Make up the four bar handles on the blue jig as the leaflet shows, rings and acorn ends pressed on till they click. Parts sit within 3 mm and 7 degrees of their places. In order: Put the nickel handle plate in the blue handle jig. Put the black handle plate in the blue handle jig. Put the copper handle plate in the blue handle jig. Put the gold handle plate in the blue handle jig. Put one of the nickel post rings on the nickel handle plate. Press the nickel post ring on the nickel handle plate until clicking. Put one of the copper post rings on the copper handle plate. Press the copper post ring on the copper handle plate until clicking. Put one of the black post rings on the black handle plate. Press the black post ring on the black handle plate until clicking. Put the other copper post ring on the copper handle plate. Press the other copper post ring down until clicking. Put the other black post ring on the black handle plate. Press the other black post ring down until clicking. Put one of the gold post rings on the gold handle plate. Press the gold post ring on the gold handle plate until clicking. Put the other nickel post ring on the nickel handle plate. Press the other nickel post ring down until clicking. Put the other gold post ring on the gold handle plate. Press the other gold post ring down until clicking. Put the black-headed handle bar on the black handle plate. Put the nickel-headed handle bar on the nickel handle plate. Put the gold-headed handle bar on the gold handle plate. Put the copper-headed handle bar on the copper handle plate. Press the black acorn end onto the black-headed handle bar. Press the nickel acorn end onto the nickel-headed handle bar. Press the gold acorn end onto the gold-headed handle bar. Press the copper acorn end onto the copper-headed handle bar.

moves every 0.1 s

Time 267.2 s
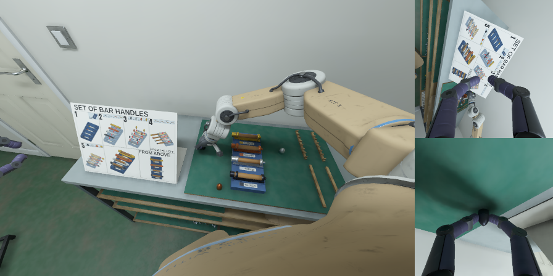C548 R496641362477590537415500447015t500483645i500515646e561552334 L390569300522567571466436569014t500516646i500485647e365523196 E474549

R506473494
R514468486e513479503
R522468477
R526471474
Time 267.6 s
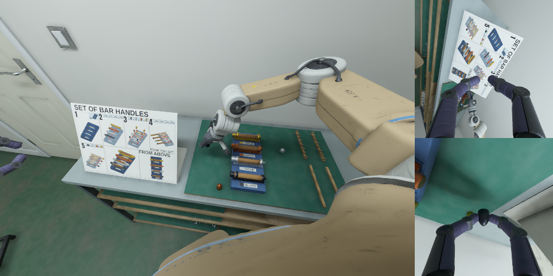C548 R502628356476590537415500447015t500483645i500515646e567544335 L390569300522567571466436569014t500516646i500485647e365523196 E474549

R523478476
R515487485
hold
hold
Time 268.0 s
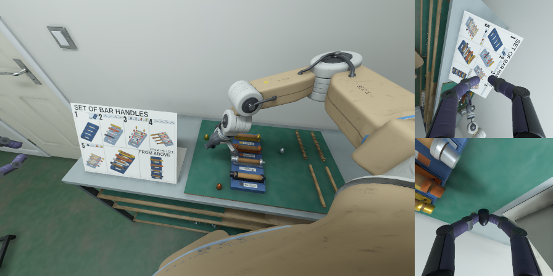C548 R507624351477590537415500447015t500483645i500515646e572541335 L390569301522567571466436569014t500516646i500485647e365523196 E474549

hold
B500499498
B498496488
B494489472
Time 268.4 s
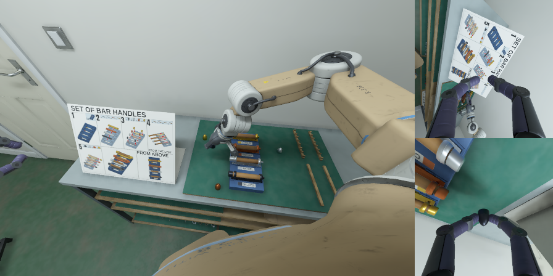C548 R507624351477590537415500447015t500483645i500515646e571541335 L391569301522566571466436569014t500516646i500485647e366523194 E474549

B489482456
B487478447
B488478446
B490483456
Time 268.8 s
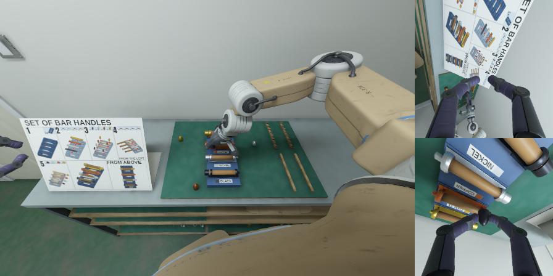C548 R507624351476590537415500447015t500483645i500515646e569541335 L390568300521567571467436569014t500516646i500485647e363523193 E474549

B494490474
hold
hold
hold
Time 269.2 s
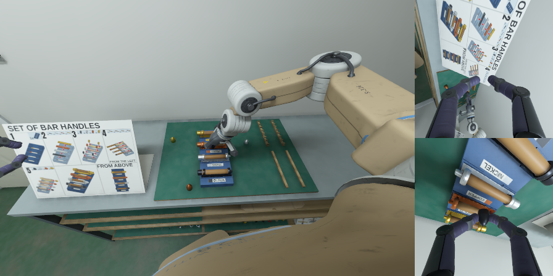C548 R507624351477590537415500447015t500483645i500515646e572541335 L390569301522567571466437569014t500516646i500485647e365523196 E474549

hold
R503498498 L504499499t500499500i500501500
R507494494500501501500 L511504501t500496500i500505500
R511491490499503503500 L520511504500501500500t500496500
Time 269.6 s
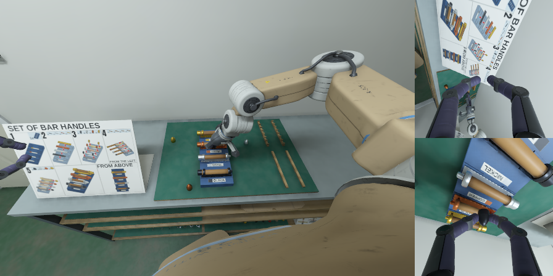C548 R507623350476590537415499447015t500483645i500515646e573541335 L392570301521567571466436569011t500514646i500486647e365524196 E474549

R512492490496508508500 L531518506499503500500t500496500i500505500
R512495491493513513500 L540524508499504501500t500496500i500506500
R514498490489519518500 L546528510500505501500t500496500i500505500
R516498487485523522500 L550530511500506501500t500496500i500505499
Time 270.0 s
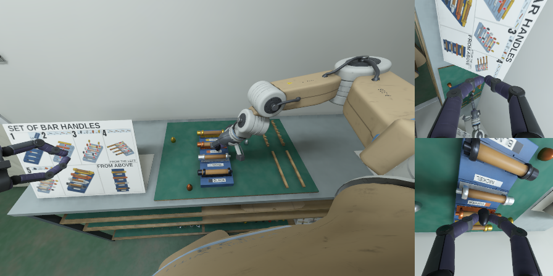C548 R513621345466588533408475469015t500483645i500515646e585542331 L409582305525568569471437572000t500508646i500493647e365524207 E474549

R518498485481526526500 L551531510499506501500t500499500i500502499e506504544
R519498485479528527500 L551531510500505501500t500492497i500513494e511506549
R520499484476528526500 L551532510500505501500t500489494i500518491
R520499484473527526500 L551532511500506500500t500487493i500520489
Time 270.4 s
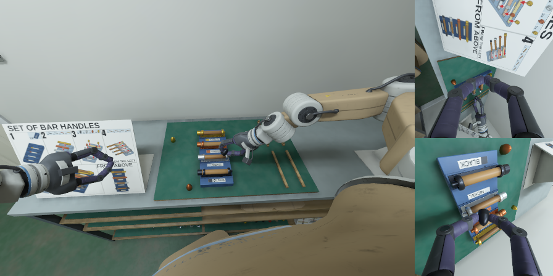C548 R519621339446581523421442519015t500483645i500515646e608546319 L430595310530569566478437575000t500507645i500495646e368527226 E474549

R519499484471526525500 L550532511500506500500t500494497i500511495
R519500484469525524500 L551532510500506501500t500499499i500504498
R519502484467523523500 L551533510500506501500t500499499
R519503484466522522500 L551532511500506500500i500503498e533524541
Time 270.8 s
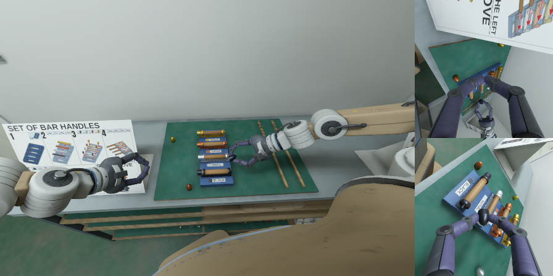C548 R527622332427568512457442569015t500483645i500515646e621544305 L452609315535570563485438577000t500508645i500495646e378537245 E474549

R517506485465520520500 L549532511500506500500t500498499
R515509487465517518500 L548532510500506501500
R511512489468514515500 L548532510500505501500
R507513492472511512500 L548531510500505500500
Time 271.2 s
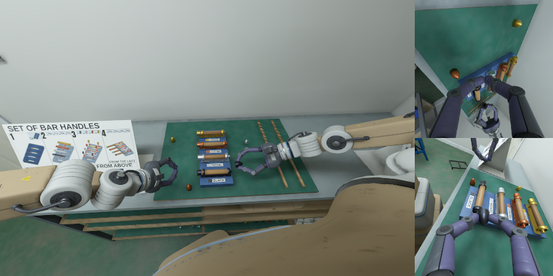C548 R532626327415552502488476596015t500483645i500515646e623545302 L472623319539570559492439578000t500508645i500495646e394548259 E474549

R504514494480507508500 L542527508501505500500
R502514495487504505500 L535524507501504500500
R499515496493502502500 L525519504
R497514496498501501500 L516513502
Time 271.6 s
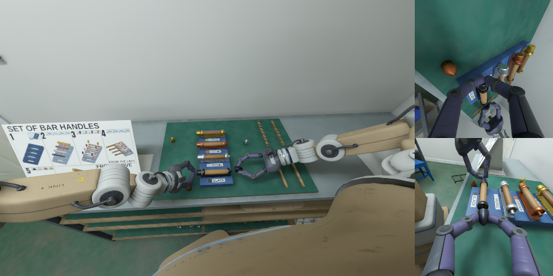C549 R532632326411546498494493600015t500483645i500515646e620550304 L486633322542570557496438579000t500508645i500495646e407558264 E474549

R497509497 L508507500
hold
hold
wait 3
R498498499
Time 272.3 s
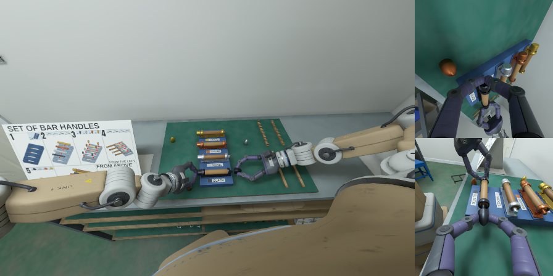C548 R532634326411546498494493600015t500483645i500515646e619552305 L487634322542570558496438578000t500508645i500495646e409560265 E474549

hold
hold
Li500503499
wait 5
R498499498500501500500 L500498499
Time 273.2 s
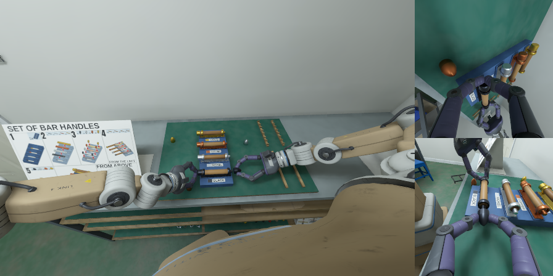C548 R532634326411546499495492600015t500483645i500515646e619552305 L487634322542570558496438578000t500508645i500495646e409559265 E474549

R497499498
R495498498e496500505 L501498499
R493498498
R492498499 L502498498
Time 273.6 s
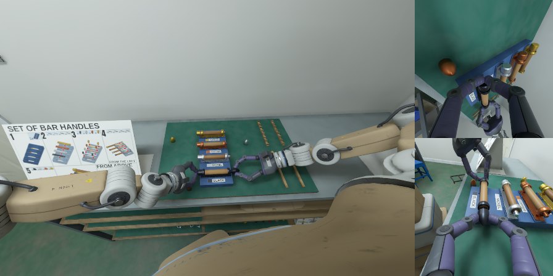C548 R530634325411546499495493600015t500484645i500515646e618553306 L487634322542570558496438578000t500508645i500495646e409559265 E474549

R492498498 L503499498t500494497i500510495
R494498498500500500500 Lt500483491i500525486
R495498498 L504498498t500474484i500537473
Lt500472481i500539469
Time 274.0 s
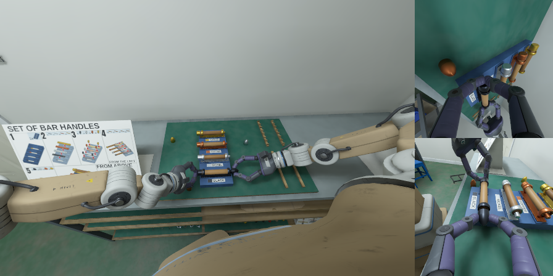C548 R529634325412547499496493600015t500484645i500515646e617553307 L487635323541570558496438578000t500507645i500497645e410560265 E474549

Lt500472482i500538470
Lt500472482
R494498499 L505498498
R492498499 L508498497
R490498498 L510498497
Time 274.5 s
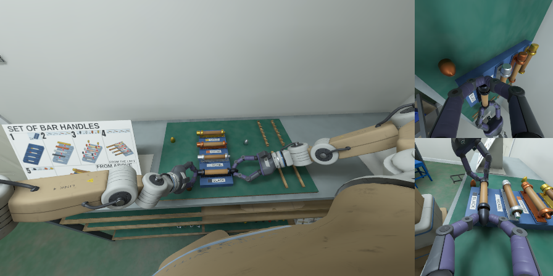C548 R529634325412547499495493600015t500484645i500515646e617553307 L488635323541570558496438578000t500507644i500497645e410560265 E474549

R489498498 L511498497
L510498497
L510498497500502499500i500538470e507499503
Le506498503
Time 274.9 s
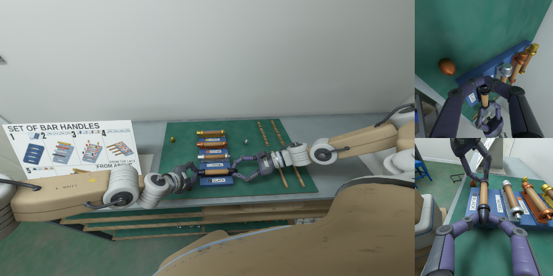C548 R528634325412547499496493600015t500484645i500515645e617553307 L488635323540571558496438578000t500507645i500497644e411559266 E474549

hold
Rt500522490i500467482 L509497497
R495497499t500508497i500488496 L504497497
R497497499t500499500i500501500 L498498498
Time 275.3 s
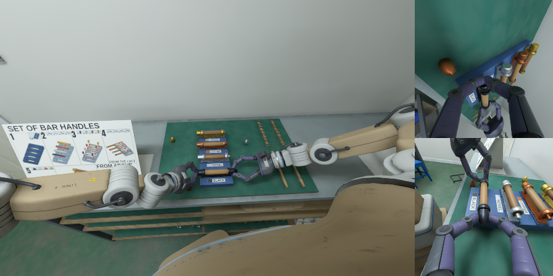C548 R528634325412547499496493600016t500483645i500516646e617553307 L488634322540571558496438578000t500507645i500497645e411559266 E474549

R498498499t500497500i500503500 L496498498
Rt500496500i500504500 L495498498i500538471
Rt500493500i500507500 L494498498t500480489i500528481
R500498498t500494501 L492497499t500496497i500507495
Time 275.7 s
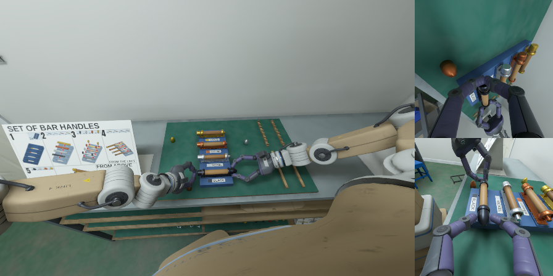C548 R527634325411546499495493600024t500479645i500519646e617553307 L487634322542570558496438578000t500506644i500497645e408558265 E474549

R503495498t500498501 L488486499500499500500t500508501i500490501
R506490499t500499501 L485472498t500508502i500489502
R505484501502499499500 L488455497500497500500i500490502
R503480503505498498500 L492443498500496499500t500503501e490461503
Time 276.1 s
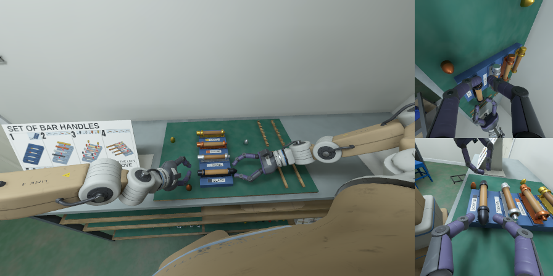C548 R529631326412547499495492600033t500475646i500525646e619551305 L481624322541570559494438578010t500514646i500487646e403551264 E474549

R503482506512495496500 L496435499500496499500e498453504
R505486510520492494500 L499431499500496500500
R507491516527488490500 L500431499500495500500
R509494521531485488500 L501432498500495500500
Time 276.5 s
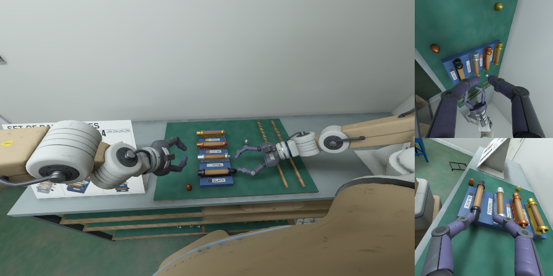C548 R531626330416554503483467593034t500474646i500525646e622546303 L480597322538569561489438577014t500515646i500485647e402532265 E474549

R510495524535482485500 L498432498500495500500
R511496525537479483500 L492434497500495500500e504449489
R512497525536477482500 L473450492500495500500
R512497526534476481500 L453467487500495500500
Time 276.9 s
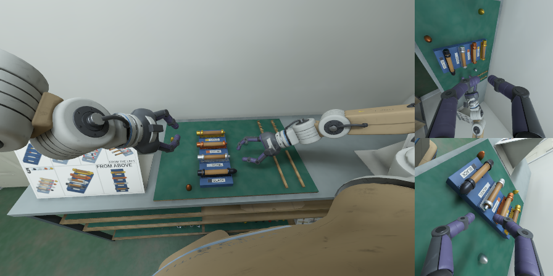C548 R536625341428568512449435557034t500474646i500525646e622543303 L475572321533569564483437576014t500515646i500485647e400513260 E474549

R510497526532475480500 L440485485500495500500
R510497526531473479500 L435494484500495500500
R510498526529472478500 L435498483500496499500
R512498527528471477500 L434499483500496499500
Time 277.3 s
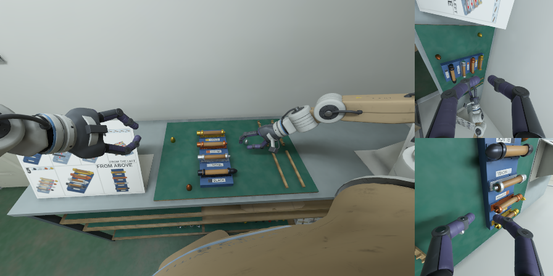C548 R542625353443580520419442502034t500474646i500525646e620543307 L450568315529568567478437574014t500515646i500485647e381515244 E474549

R511499526526470476500 L434499483500495500500e462514447
R511500525523470476500 L435499483500495500500e470513446
R509503522519472477500 L435499483500495500500e475515445
R508505518515476480500e484498517 L436499484500496499500e482516448
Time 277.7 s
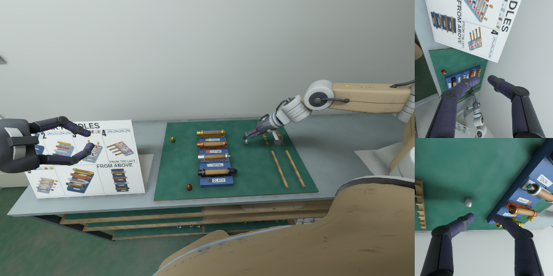C548 R547626364461588528416478451034t500474646i500525646e615543313 L423568308525568569472437572014t500515646i500485647e368521221 E474549

R505507513512481484500 L436499484500496499500e487515450
R504509509509485487500 L437499484501495499500
R503515505505492493500 L444499485501496500500
R503518503 L457499488
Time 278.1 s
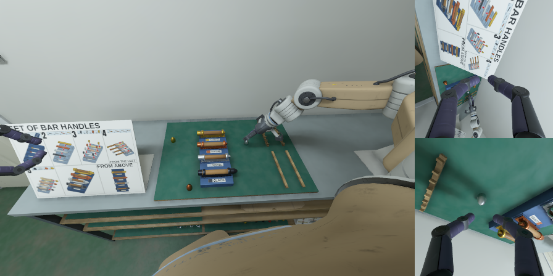C548 R550631369470590532427500432034t500474646i500525646e611543317 L398568303522567571467436570014t500515646i500485647e364527201 E474549

R502513502500500500500 L475499493500499500500
hold
L500498499
L501498499
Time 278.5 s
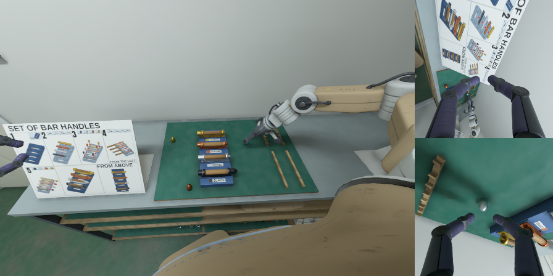C548 R550634370470590531427500432034t500474646i500525646e609545318 L391568301522567571467436570014t500515646i500485647e364528198 E474549

hold
hold
L501499499
hold
hold
L501499499
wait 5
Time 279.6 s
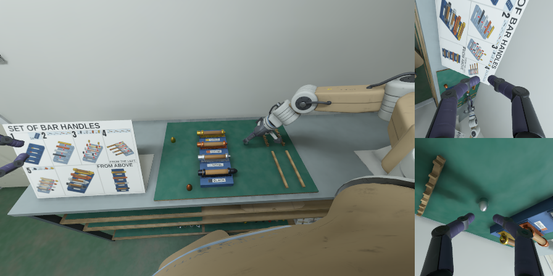C548 R550634370470590532427500432034t500474646i500525646e609545318 L391568301522567571467436570014t500515646i500485647e364528198 E474549

R500502500
R499507501
R499512500
R500514499
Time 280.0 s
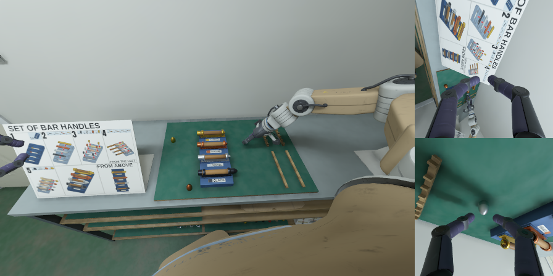C548 R550638370470590531427500432034t500474646i500525646e608546318 L391568301522567571467436570014t500515646i500485647e364528198 E474549

R501513499
R501512499t500505500i500496501
R500507499501500500500
R500504498t500505500i500496500
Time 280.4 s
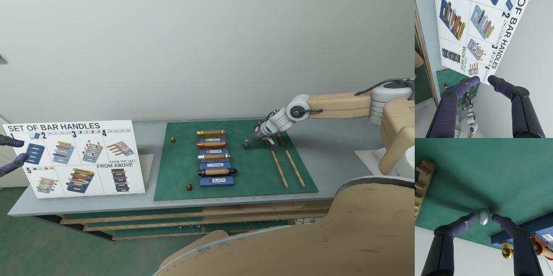C548 R550643370470590532427500432026t500479646i500522647e607548319 L391568301522567571467436570014t500515646i500485647e364528198 E474549

Rt500505500i500494500
R500499499t500505500i500494500
Rt500501500i500495500
Rt500506498i500491497
Rt500518492i500475488
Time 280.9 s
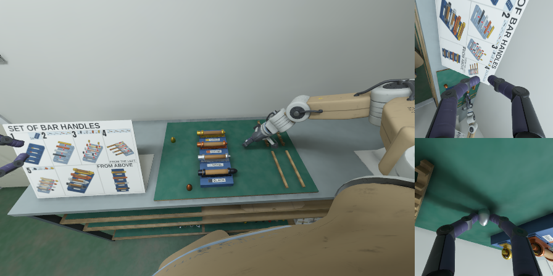C548 R550643370470590532427500432019t500482646i500518647e607549319 L391568301522567571467436570014t500515646i500485647e364528198 E474549

Rt500529484i500461476
Rt500531482i500458472 L502498500t500494500i500505500
R500495499t500530483 L510493503
R500491499t500529484 L520490507t500494500i500505500
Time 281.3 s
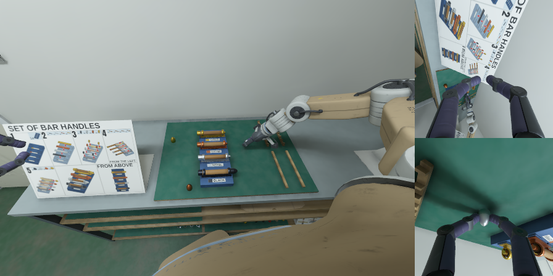C548 R550643370470590532427500432015t500485645i500516646e607549319 L393567302522567571466436570006t500511646i500488647e364528199 E474549

R501486500499502502500 L534491513501502501500t500494500i500505500
R501483500497505504500 L545494518502503501500i500505500
R501483499494511508500 L553497521502504501500i500505500e507488542
R500485498491517513500 L557498522502504501500t500495498i500507497e512486548
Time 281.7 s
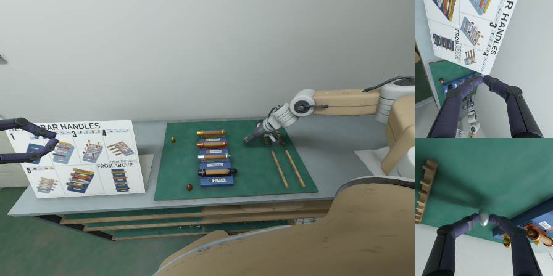C548 R550637370467589531422493438015t500485645i500516646e609546317 L410565309523566572470435570000t500506647i500492647e365524213 E474549

R499485496486522518500 L558498523502504501500t500492496i500511495e516487551
R497485493482526522500 L558499522503504501500t500495498i500506497e521490552
R494488488479529523500 L558499523503505501500
R491493484476530523500 L558499522503505501500
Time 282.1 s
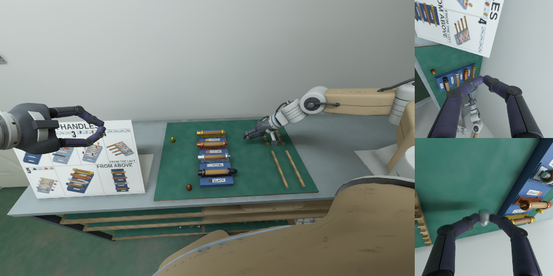C548 R548632368452584524413458476015t500485645i500516646e614545313 L434565320527564572476432569000t500505646i500493647e374518234 E474549

R490496482474529523500 L558499522503504501500t500496498
R490498481472529522500 L558499523503504501500i500505498
R489498481471527521500 L557498523503504501500t500497498e542496541
R489499481469526520500 L556499522503504501500e544497536
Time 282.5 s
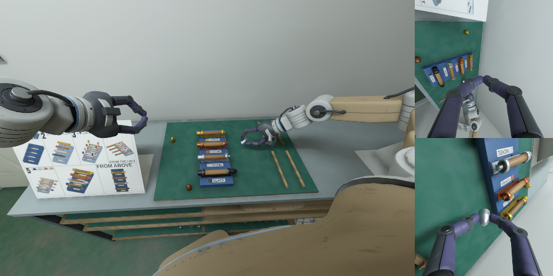C549 R543631360435575516432434532015t500485645i500516646e616547310 L459565330530562572481430569000t500505646i500493647e390516253 E474549

R489499481467525519500 L555505521503504501500e545503533
R489499481465524519500 L551515520503504501500e542512529
R489499481463522518500 L536534514503504500500e526526521
R489500481463520516500 L518552507503504500500
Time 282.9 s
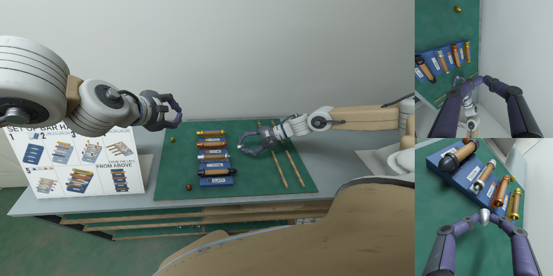C549 R538631352421561507468450580015t500485645i500516646e616550308 L479573338533561572486428568000t500506646i500493647e406520265 E474549

R489500483466516513500 L505561502504504501500
R490500485471513511500 L501563500504505501500i500504498
R492500488478510508500 L501563499503505501500
R493502489483507506500 L501565499503504501500t500497498e503546499
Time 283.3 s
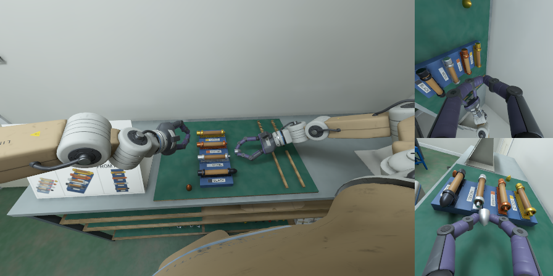C549 R534631347413550500491485599015t500485645i500516646e616554308 L482599339537559572492425565000t500506646i500493647e406539267 E474549

R492505490491503503500 L500563499504504501500e507543498
R491507491 L500561500504504501500e510542496
R493504493 L500555500503503500500e513540495
R497501496 L502547499502503500500t500498499e515535495
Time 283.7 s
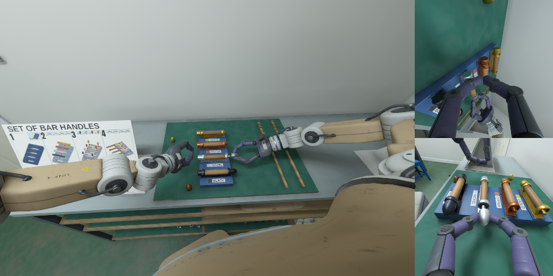C549 R531634343412547498494493600015t500485645i500516646e614557309 L484624340540556572496422563000t500506645i500493646e410556266 E474549

L505533498e515525497
L507523498
L504511499
R499498499
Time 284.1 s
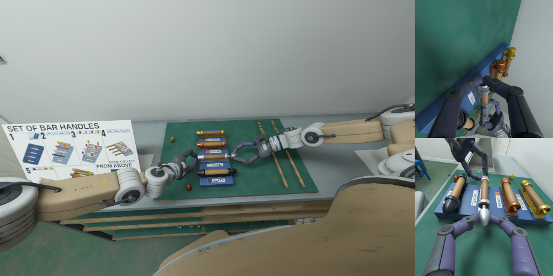C549 R531634343412547498494493600015t500485645i500516646e614557309 L486635340541556572497422562000t500506646i500493646e415564265 E474549

L499499499501500500500
hold
hold
L499498498
hold
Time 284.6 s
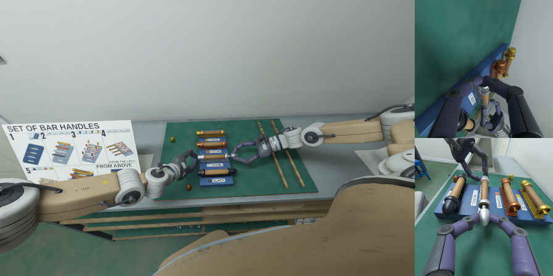C549 R531634343412547498494493600015t500485645i500516646e614557309 L486635340541555572497421562000t500506646i500493646e415564265 E474549

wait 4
R498498498
R497498498500501500500 L501498498
R495498498t500528485i500457472
R494499498 L501498498
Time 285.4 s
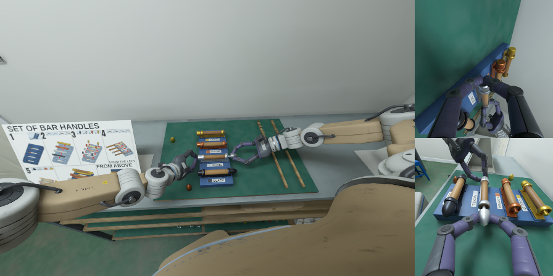C549 R530634343412547499495493600015t500485645i500516646e614557309 L486635340541555572497421562000t500506646i500493646e415564265 E474549

R492498498 L502499498
R492498498 L503499498i500503499
R493498498 Lt500493496i500510495
Lt500482489i500526484
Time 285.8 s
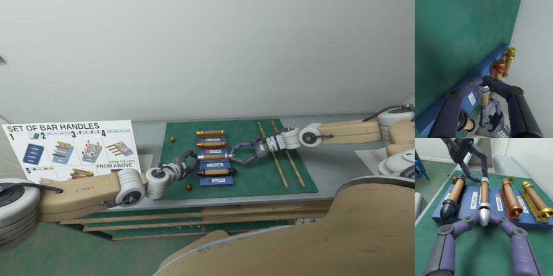C549 R528634343412547499495493600015t500485645i500516646e613558309 L486635340541555573497421562000t500506645i500493646e416564265 E474549

Lt500472481i500538470
Lt500472481i500539470
hold
R495498499 L505498497t500472482
R493498499 L507498497
R491498498 L509498497i500539470
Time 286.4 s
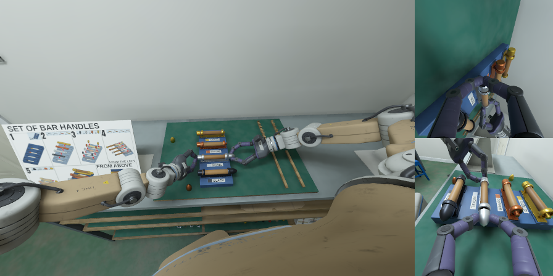C549 R528634343412548499495493600015t500484645i500516646e613558309 L486635340540555573497421561000t500504644i500494645e416564265 E474549

R489498498 L510499497
R489498498 L511499496t500472482i500540470
hold
Rt500529484i500458473 L510498496
hold
